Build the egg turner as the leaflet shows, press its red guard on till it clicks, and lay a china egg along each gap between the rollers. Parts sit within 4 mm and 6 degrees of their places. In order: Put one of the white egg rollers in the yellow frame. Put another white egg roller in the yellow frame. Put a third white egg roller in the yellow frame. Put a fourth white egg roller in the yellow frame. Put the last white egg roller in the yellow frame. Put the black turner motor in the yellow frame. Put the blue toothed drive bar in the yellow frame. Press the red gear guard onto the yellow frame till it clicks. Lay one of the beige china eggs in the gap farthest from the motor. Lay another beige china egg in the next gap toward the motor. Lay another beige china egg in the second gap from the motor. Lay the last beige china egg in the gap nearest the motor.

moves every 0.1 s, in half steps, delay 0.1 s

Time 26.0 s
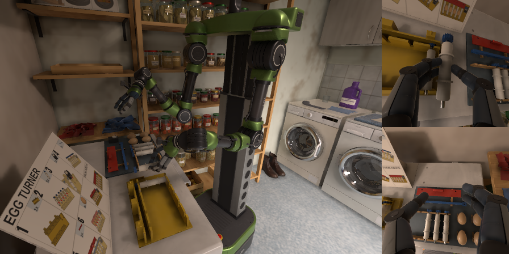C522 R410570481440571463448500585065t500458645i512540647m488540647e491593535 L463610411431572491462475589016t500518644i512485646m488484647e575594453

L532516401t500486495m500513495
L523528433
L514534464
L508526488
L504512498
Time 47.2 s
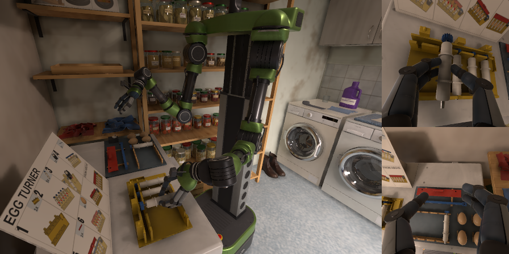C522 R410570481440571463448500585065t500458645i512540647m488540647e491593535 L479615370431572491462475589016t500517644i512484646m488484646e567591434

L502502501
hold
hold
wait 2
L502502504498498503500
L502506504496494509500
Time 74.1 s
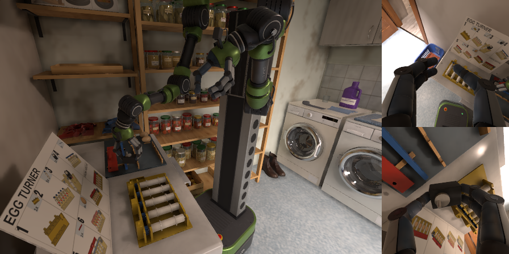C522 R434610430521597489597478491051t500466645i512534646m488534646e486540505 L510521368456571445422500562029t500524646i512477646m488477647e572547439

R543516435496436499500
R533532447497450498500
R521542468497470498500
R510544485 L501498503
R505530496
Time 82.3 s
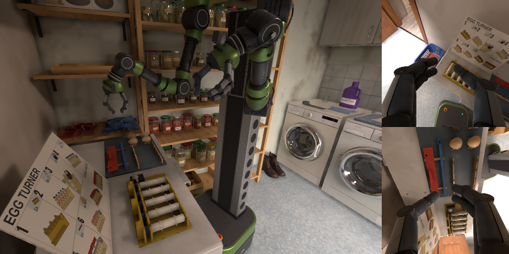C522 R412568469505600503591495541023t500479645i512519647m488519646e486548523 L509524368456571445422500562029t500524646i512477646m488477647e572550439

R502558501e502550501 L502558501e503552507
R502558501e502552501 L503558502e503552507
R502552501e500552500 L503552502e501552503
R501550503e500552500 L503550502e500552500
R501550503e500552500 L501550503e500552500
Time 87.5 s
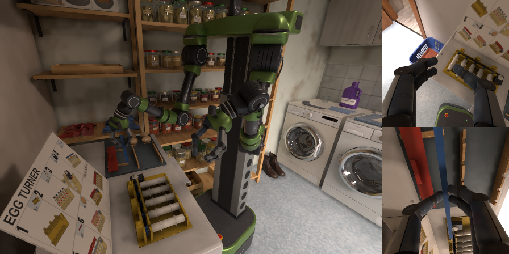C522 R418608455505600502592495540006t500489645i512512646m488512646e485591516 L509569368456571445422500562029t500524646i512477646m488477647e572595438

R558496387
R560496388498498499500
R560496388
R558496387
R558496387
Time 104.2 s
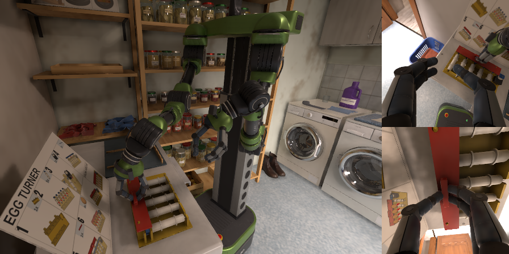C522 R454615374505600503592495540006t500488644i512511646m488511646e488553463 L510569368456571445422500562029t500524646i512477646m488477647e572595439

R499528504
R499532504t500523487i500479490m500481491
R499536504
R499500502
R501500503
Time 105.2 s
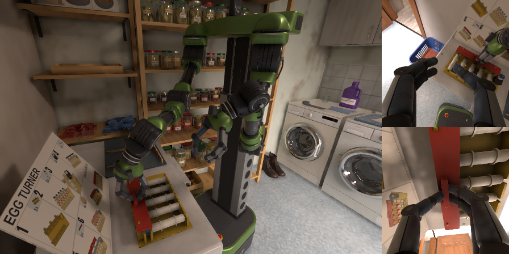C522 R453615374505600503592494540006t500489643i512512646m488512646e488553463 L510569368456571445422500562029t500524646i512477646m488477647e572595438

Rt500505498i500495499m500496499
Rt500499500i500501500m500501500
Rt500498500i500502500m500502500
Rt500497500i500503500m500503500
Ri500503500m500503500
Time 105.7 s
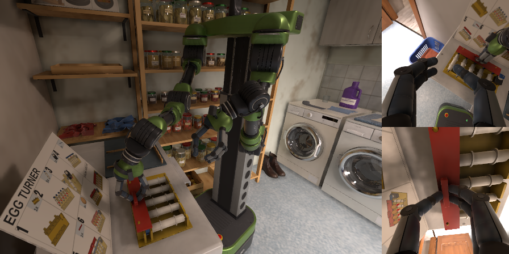C522 R453615374505600503592494540010t500487644i512514647m488514646e488553463 L510569368456571445422500562029t500524646i512477646m488477647e572595438

Rt500498500i500503500
Ri500503500
Ri500503500
R501498503i500503500
R501490503t500501500i500502500m500501500e498484496 L501492503e500492500
R501478503i500500501e498472496 L501478503e500478500
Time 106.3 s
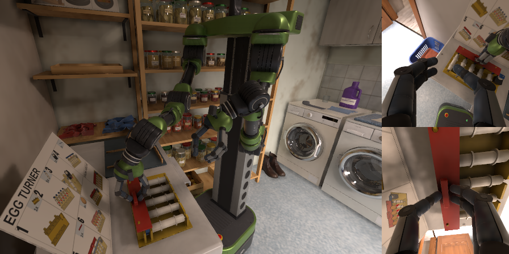C522 R453616374505600503592494540015t500484644i512517646m488516646e488554463 L510569368456571445422500562029t500524646i512477646m488477647e572595438

R501460503t500499500i500501500m500501500e498456496 L501462503e500462500
R499446504t500497501m500502500e499448497 L499446504e498452496
R499434504t500496501i500501500e499444497 L499434504e493446488
R501438506t500496501e499444497 L499438504e495446489
R501440503e498444496 L501442503e496446492
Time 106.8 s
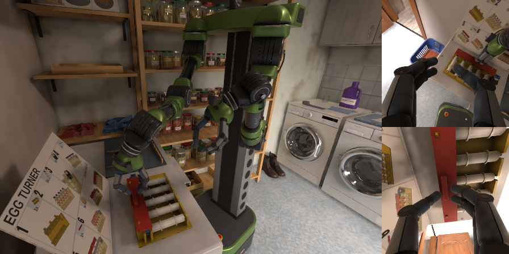C522 R453607374505600503592494540019t500483645i512519646m488518646e488546463 L510561368456571445422500562029t500524646i512477646m488477647e572587438

R501448503e498444496 L501450503e498450499
R501450503e498444496 L501450503e500450500
R501450506e499444497 L501448503e498450499
R501446506e499444497 L501446503e498448499
R499444504e498442496 L501446503e499448497
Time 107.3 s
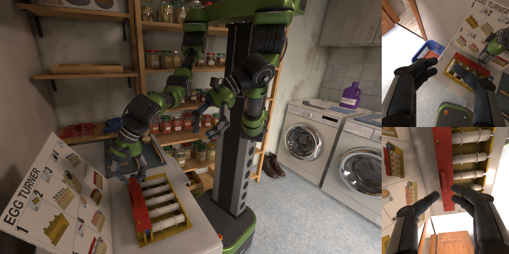C522 R453595374505600503592494540021t500480645i512519647m488519646e488535463 L510549368456571445422500562029t500524646i512477646m488477647e571576437

R499448504m500500501e498442496 L501448503e500448500
R499452504e498440496 L501452503e501448503
R501460503e498442496 L499460504e505452511
R501474503e498458496 L499474504e503468509
hold
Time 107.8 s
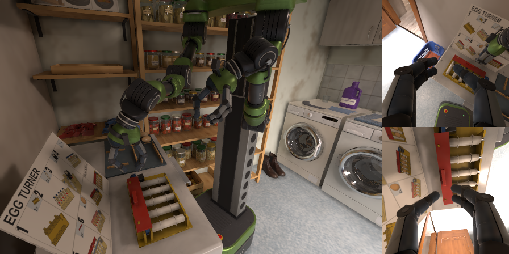C522 R453585374505600503592494540022t500480645i512519647m488519647e488523463 L510538368456571445422500562029t500524646i512477646m488477647e572564438

hold
hold
R495502526503500502500t500494501i500505500m500505500
R487506552509500504500t500486501i500514500m500514500
R480514585514500507500t500480500i500520500m500520499
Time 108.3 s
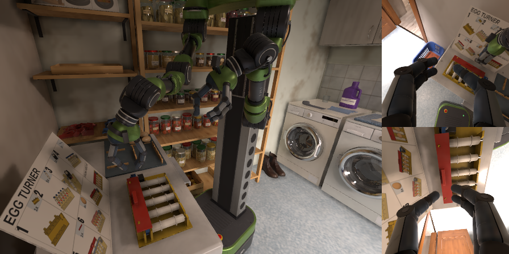C522 R453583374505600503592494540023t500479645i512520647m488519647e488522464 L509537368456571445422500562029t500524646i512477646m488477647e572563439

R473516607518500509500
R470522622519500510500
R465522628521500512500m500504500
R463524632523500513500t500499500
R463524632524498511500
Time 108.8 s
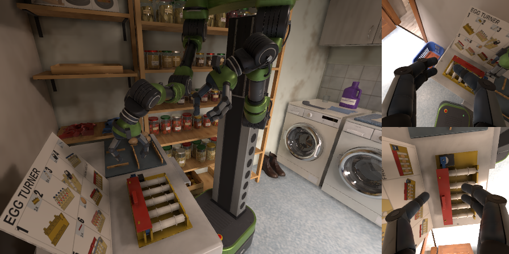C522 R447588397498599516592496539062t500460645i512539647m488539646e489538478 L509537368456571445422500562029t500524646i512477646m488477647e572563439

R465526633524500511500
R465526633524500511500
R465526633523500513500
R465524633523500513500
R466524631523500513500
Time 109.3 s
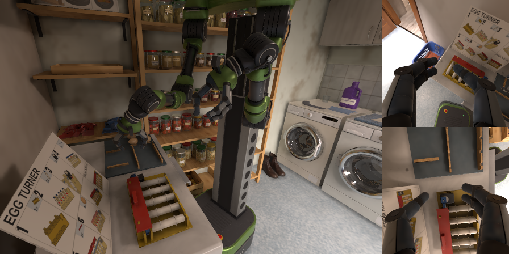C522 R439593426489594532592497539063t500459645i512539647m488539647e491552495 L510537368456571445422500562029t500524646i512477646m488477647e572563439

R465526633524500511500
R464526630524500511500
R463526632523500513500
R464526630523500513500
R465526633523500513500
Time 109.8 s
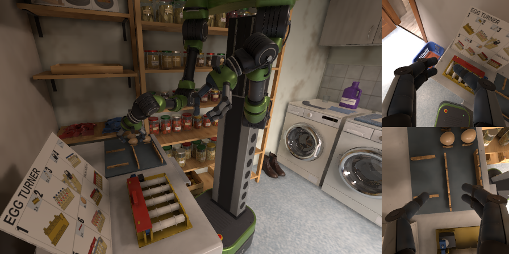C522 R430599454481586547592499539063t500459645i512539647m488539647e494560512 L509537368456571445422500562029t500524646i512477646m488477647e572563439

R466526631523500513500
R466526631523498513500
R468528625523498513500
R470530614521500512500
R476534587514500507500
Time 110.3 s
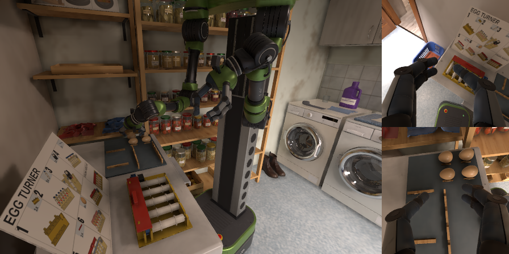C522 R422605483473575561592501539063t500459645i512539647m488539647e500564529 L509537368456571445422500562029t500524646i512477646m488477647e572563439

R483538558
R492528531503500502500
hold
hold
hold
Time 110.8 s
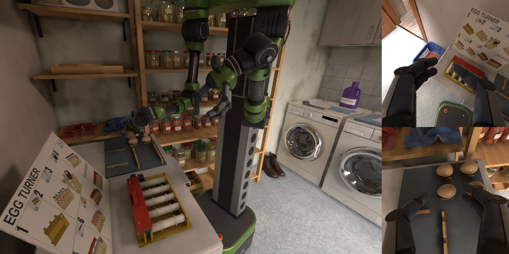C522 R419611496471570566592501539063t500459645i512539647m488539647e503565534 L509537368456571445422500562029t500524646i512477646m488477647e572563438

hold
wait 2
R498514506
R495528511
R493544517
R491550521
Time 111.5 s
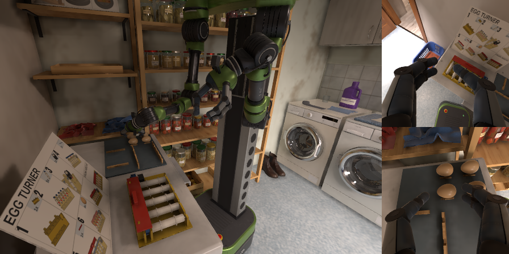C522 R418613496471569566592501539063t500459645i512539647m488539647e503565534 L509537368456571445422500562029t500524646i512477646m488477647e572563438

R491552521
R492548519
R493540517
R496532514
hold
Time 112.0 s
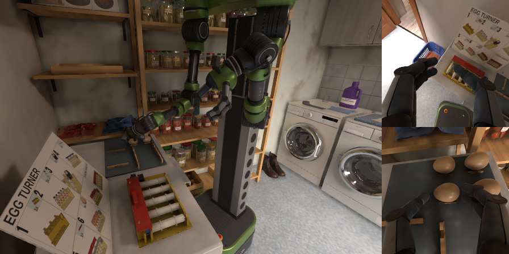C522 R416624500471569566592501539063t500459645i512539647m488539647e503565534 L509537368456571445422500562029t500524646i512477646m488477647e572563438

R499508504
hold
Rt500504500i500496500m500496500
Rt500505500i500495500m500495500
Rt500505500i500495500
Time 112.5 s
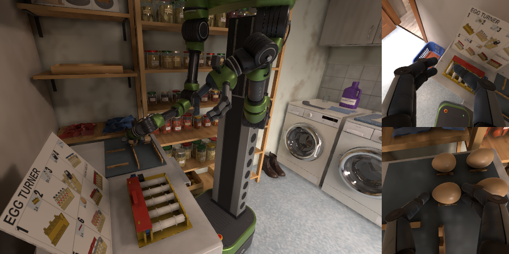C522 R416627501471569566592501539062t500460645i512539647m488539647e502565534 L509537368456571445422500562029t500524646i512477646m488477647e572563438

Rt500505500i500495500m500495500
Rt500505500i500495500m500495500
Rt500505500i500500499m500495500
Rt500499500i500501500m500495500
Rt500499500m500499500
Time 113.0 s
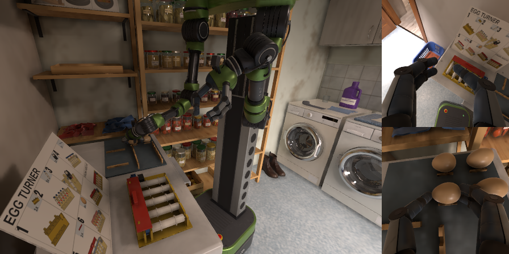C522 R416627501471569566592501539050t500466645i512534647m488532647e502565534 L509537368456571445422500562029t500524646i512477646m488477647e572563438

Rt500503500i500496500m500498500
Rt500508498i500493499m500496499
R501496503t500511498i500492499m500494499
R501482503m500493499
R502462501i500492499
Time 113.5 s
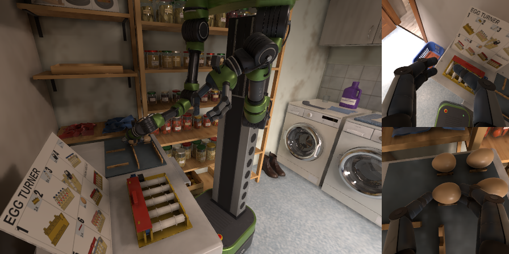C522 R416626501471570566592501539048t500468645i512534647m488531647e503565534 L509537368456571445422500562029t500524646i512477646m488477647e572563438

R505436496
R509418487498498499500
R522420459491498496500
R534436431481500492500
R546460406474500488500
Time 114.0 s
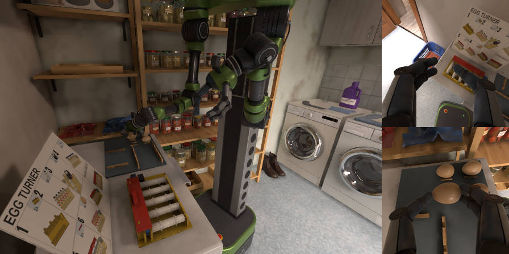C522 R418612497471572563592502540048t500468645i512534647m488531647e504565536 L509537368456571445422500562029t500524646i512477646m488477647e572563438

R553480391471500486500
R556492383470500487500
R557496382468502486500
R558496383468502486500
R557496384469500485500
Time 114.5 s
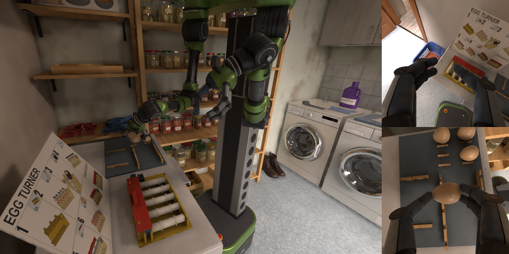C522 R430609472479586546592502539048t500468645i512534647m488531647e501564529 L509537368456571445422500562029t500524646i512477646m488477647e572563438

R557496384469500485500
R556496383468500486500
R556496383468500486500
R556496383468500486500
R557498384468500486500
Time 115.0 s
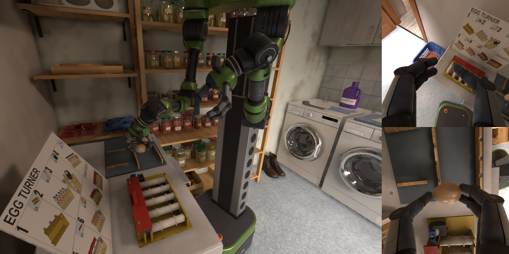C522 R442609445488596525592501539048t500468645i512534647m488531647e498562519 L509537368456571445422500562029t500524646i512477646m488477647e572563439

R557498384468500486500
R557498384468500486500
R556496383467500485500
R555496385467500485500
R555496385467500485500
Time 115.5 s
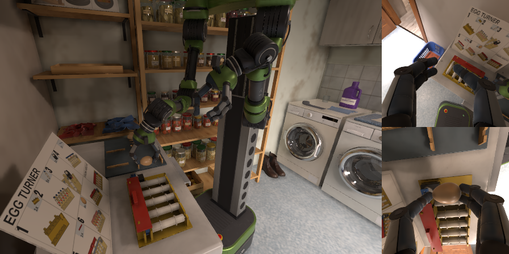C522 R455609418499600501592500539048t500468645i512534647m488531647e497559508 L509537368456571445422500562029t500524646i512477646m488477647e572563439

R556498386468500486500
R557498384468500486500
R557498384468500486500
R556496383468500486500
R555498385468500486500
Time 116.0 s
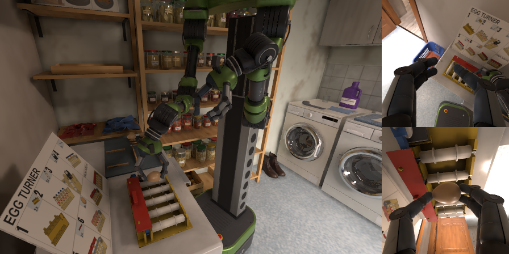C522 R468609392509597478592500538048t500468645i512534647m488531647e498553496 L510537368456571445422500562029t500524646i512477646m488477647e572563439

R553498387468500486500
R551504394468500486500
R545512407472500488500
R531526439481500492500
R518534466
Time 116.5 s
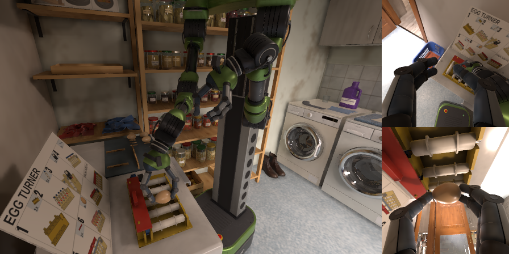C522 R479610367519589458592499538048t500468645i512534647m488531647e498545483 L510537368456571445422500562029t500524646i512477646m488477647e572563439

R507526490496500499500
hold
R499502504
hold
hold
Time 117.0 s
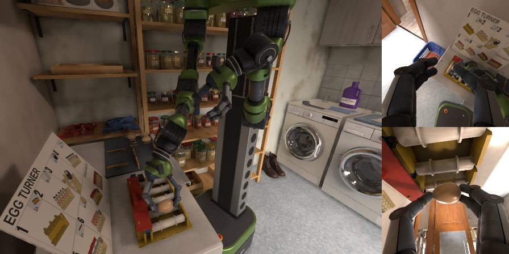C522 R480614364520588456592499539048t500468645i512534647m488531647e498541478 L509537368456571445422500562029t500524646i512477646m488477647e572563439

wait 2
R501500503
R498504503
R498508503
R496510502
R499512502
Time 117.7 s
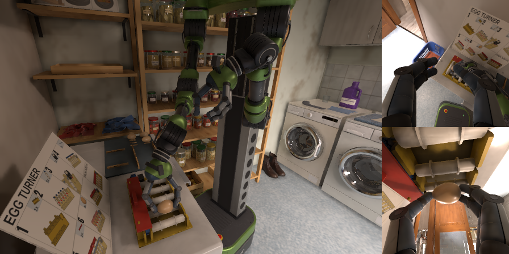C522 R480616364519588456592499539048t500468645i512534647m488531647e498540478 L510537368456571445422500562029t500524646i512477646m488477647e572563439

R499510502
R501512503
R501510503
R501512506
R499510504
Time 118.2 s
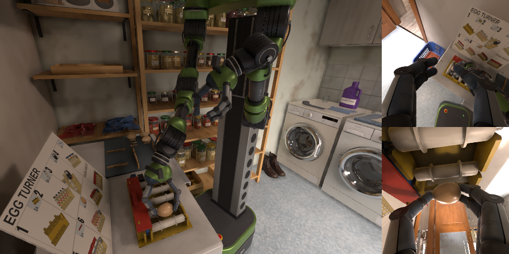C522 R480619364520588456592499539048t500468645i512534647m488531647e498539476 L510537368456571445422500562029t500524646i512477646m488477647e572563439

R501512503
R501510503
R501508503
R501506506
hold
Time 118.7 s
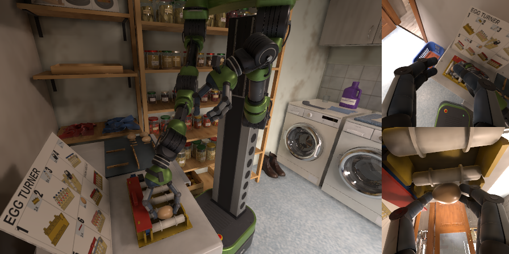C522 R480621364519588456592499539048t500468645i512534647m488531647e498536474 L510537368456571445422500562029t500524646i512477646m488477647e572563439

R499502504
hold
Rt500508499m500492498
R499498504
hold
hold
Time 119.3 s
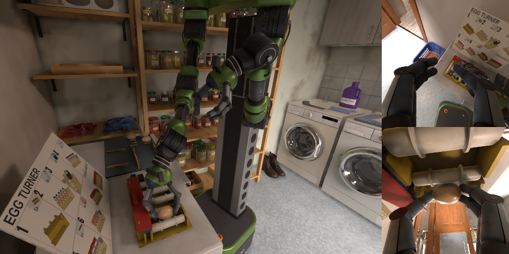C522 R480622364519588456592499539048t500468645i512534647m488531646e498536473 L510537368456571445422500562029t500524646i512477646m488477647e572563439

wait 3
Rt500504499i500496499m500496499
R499498504t500501500i500499500m500499500
Rt500499500i500501500m500501500
Rt500497500i500502500m500502500
Rt500498500
Rt500498500
R499496504t500495500i500503500m500503500
R499494504t500494500
